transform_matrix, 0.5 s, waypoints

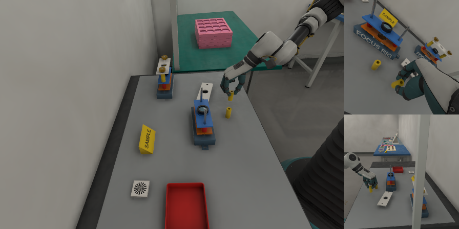R 340 -502 66, 0 0 -100, 80 -60 0, 12, tips 15 31 124, 24 57 125, 6 59 125, -10 43 56, -22 42 51. Base. Camera 898 -111 538, -39 -63 -67, -81 58 -7
matrix: 0.601 0.799 0.001 0.340 0.799 -0.601 0.002 -0.502 0.002 -0.001 -1.000 0.066; gripper: 0.012; thumb: 0.015 0.031 0.124; index: 0.024 0.057 0.125; middle: 0.006 0.059 0.125; ring: -0.010 0.043 0.056; little: -0.022 0.042 0.051
base: 0.000 0.000 0.000

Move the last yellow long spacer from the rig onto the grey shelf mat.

matrix: 0.601 0.799 0.000 0.339 0.799 -0.601 0.001 -0.501 0.001 -0.001 -1.000 0.043; gripper: 0.000; thumb: 0.016 0.041 0.121; index: 0.023 0.052 0.123; middle: 0.006 0.055 0.123; ring: -0.010 0.044 0.056; little: -0.021 0.042 0.051
